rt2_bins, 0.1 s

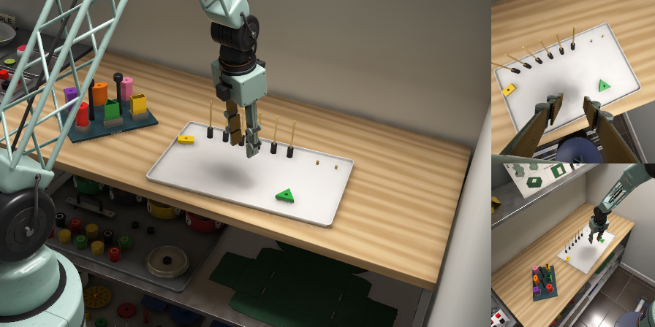R 715 -186 996, 16 -7 -98, -46 -89 -1, 56. Base. Camera -692 -731 1987, 76 29 -57, 40 -91 7

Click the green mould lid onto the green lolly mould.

0 127 109 123 129 128 130 175 128 128 128
